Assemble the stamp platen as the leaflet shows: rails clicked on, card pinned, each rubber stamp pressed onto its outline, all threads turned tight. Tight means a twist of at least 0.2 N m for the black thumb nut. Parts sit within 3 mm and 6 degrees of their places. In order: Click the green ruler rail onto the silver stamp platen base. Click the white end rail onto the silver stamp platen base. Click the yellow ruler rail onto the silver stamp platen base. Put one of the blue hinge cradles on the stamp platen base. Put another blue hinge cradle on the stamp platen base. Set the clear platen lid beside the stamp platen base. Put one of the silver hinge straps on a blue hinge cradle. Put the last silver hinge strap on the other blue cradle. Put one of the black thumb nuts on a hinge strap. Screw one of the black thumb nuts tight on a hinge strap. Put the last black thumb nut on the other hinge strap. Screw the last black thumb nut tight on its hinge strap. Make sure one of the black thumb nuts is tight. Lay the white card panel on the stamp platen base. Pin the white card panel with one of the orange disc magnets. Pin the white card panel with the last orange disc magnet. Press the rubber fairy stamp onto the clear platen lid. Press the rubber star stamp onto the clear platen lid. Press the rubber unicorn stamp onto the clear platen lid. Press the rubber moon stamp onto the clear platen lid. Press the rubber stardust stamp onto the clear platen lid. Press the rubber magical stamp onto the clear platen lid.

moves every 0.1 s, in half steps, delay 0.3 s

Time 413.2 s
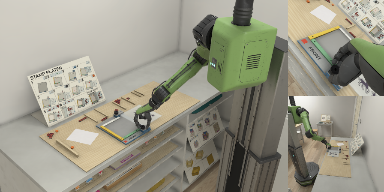C530 R501758618503600494402504518029t515525624i523569625m506569625r490540566e576661641

hold
Rt500503500i500497500m500497500
R501500502500502500500t500505500i500495500m500495500
R501500502499504498500t500505500i500495500m500495500
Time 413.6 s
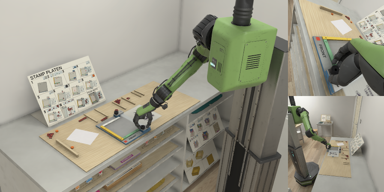C530 R501758618500600500400500497029t515525624i523569625m506569625r490540566e576660641

R501500502499506498500t500505500i500495500m500500499
R501500502499506498500t500504500i500499500
R501500502495514497500t500504499i500497499m500496499
R499500502493526496500t501509497i499494498m500492498r500500498
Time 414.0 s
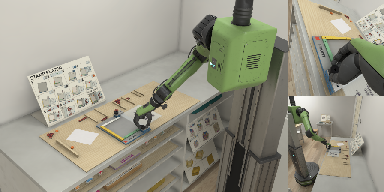C530 R501758619500600499400500499021t515529625i524564626m506566626r490540566e576661641

R499502502489554491500t501511497i499493498m500492498r500500497
R499500502487584489500t501512497i499493498m500492498r500500497
R501500502494600487500m500493498r500500497
R500500500504604484500t501513496i498493498r500500497
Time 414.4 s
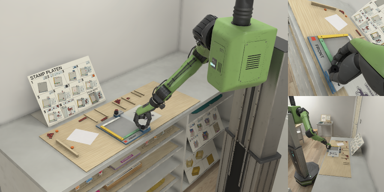C530 R501758619503600494402504522018t515530624i524563625m506565625r490540564e576662640

R499500498512604482500t502515495r500500497
R499500498515602479500t502516495i498492498m499492498r500500497
R502500499515602486500t502518494m499492497r500501497
R504500499515602496500
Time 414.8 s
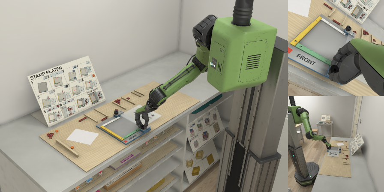C530 R501758619506599490446512583018t515530624i524563625m507564625r490540560e573674629

R506500498517604510500i498491497
R508500498520602521500m500491496r500501499
R510500497517570516500t505516495m500490496
R508500498508528506500
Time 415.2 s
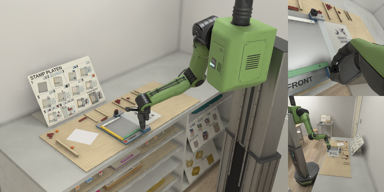C530 R500758619503600497519503598018t513531624i524563625m506565626r490541557e561684616

Rt507516495r499501499
hold
Rt505515496i499492498m500493498
R500500500499496498500t501506498i499496499m500498499r501500500
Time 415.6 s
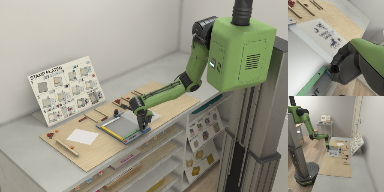C530 R501758619495600505549498587018t514531624i524563625m506564625r490542556e558686612

R500498500499492496500t499500500i500501500m500502500r501499501
R500496500496482495500t499498500i500502500m500503500
R500498500493470491500t499498500i500503500m500504500
R499498502488448487500t500497500i500503500m500505500
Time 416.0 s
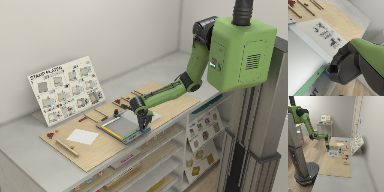C530 R501757619497600504546498589020t514529624i524565626m506564625r490543556e558686612

R496500501484426481500t500497500m500503500
R496500501486414487500r500500502
R500500500487412497500t501498500r500499505
R504500501488412508500t501499500i499500500r500499505
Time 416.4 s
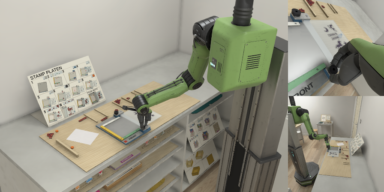C530 R501757619507600496510504599027t514526624i524568626m506569625r490542557e562684617

R504500501486412516500r500499506
R504500501484414519500
R504500499488416518500r500500503
R502500499493442510500
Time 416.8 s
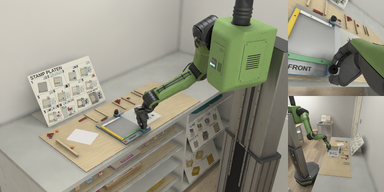C530 R501757619508599492446511584029t514525624i524569626m506569625r490541562e573674629

R500498500497476505500r500500501
Ri500499499
hold
Rt501503500i500496500m500498500
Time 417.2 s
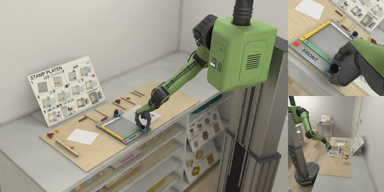C530 R502757619505599489416510553029t514525624i523569626m506569625r490541565e576665638

R498500501500504500500t501505500m500495500
R496500499500506500500i500501500
R498500499500506500500t500504500m500499500
Rt500504500m500501500
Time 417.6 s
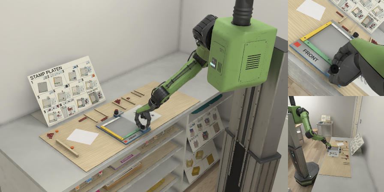C530 R501757619504599488416510554025t515527624i524567626m506568625r490540566e576665638

R499500498t500504500
Rt500505498i500496499m500495498
Rt501511496i499493498m500491497r500500497
hold
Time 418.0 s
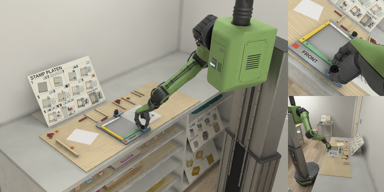C530 R501757619504599488418510556022t515531625i524569625m506567626r490540566e576666637

Rt501512496i499495499m499492497r500500497
Rt502515495i500494499m499491497r500500497
Rt502518494i499493498m499489496
Rt502518494i499492498m500488496r500500497
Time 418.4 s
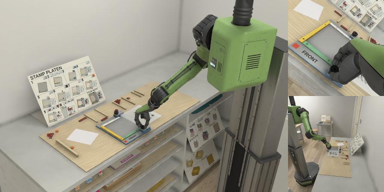C530 R501757619504599488418510556018t515532624i523565624m506566625r490540563e576666637

Ri499493498m500490496r500500497
Rt501514495i499493498m500489495
Rt502516494i499491498m500487495r500501498
Rt502517493
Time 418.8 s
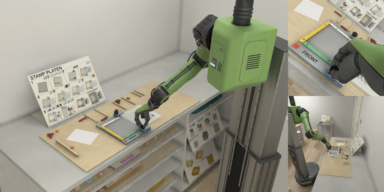C530 R501757619504599488418510556011t516538622i523564624m506566625r490541559e576666637

Rt502518493i499490497m500486494r500501499
R498502501499508498500
R498502501501518498500t502520491i498489496m500485493r499501499
R498502501503524495500t503522490i498488496m499483493
R498502501503524495500
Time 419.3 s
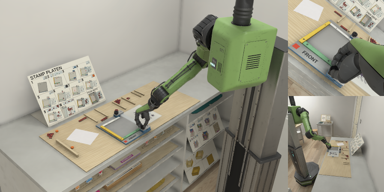C530 R501757619504599488419510558011t516538622i524563624m506566626r490542557e576666637

R499502502503524495500
R501502502503526495500
R501502502505526495500t506523489i498491497
R501502502505526495500
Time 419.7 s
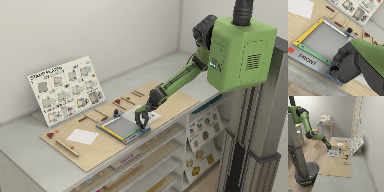C530 R501757618505599489431511571009t513538622i524561624m505564625r489543556e575669634

R501502502505526495500
R501502502504526493500t509524489i498493498
R502502501504526493500t507523490i498492497
R503502503504526493500
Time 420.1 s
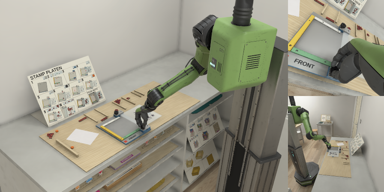C530 R500757618506599491445511583008t511538622i523559624m505565625r489543556e573674630

R503502503504526493500
R505502503504526493500
R505502503505528495500
R505502503505528495500
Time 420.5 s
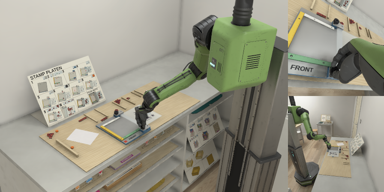C530 R500757619509599492461510592008t509538622i523559623m505565626r489543556e570678625

R504504501505526496500
R504504501503526497500
R506504500503518497500
hold
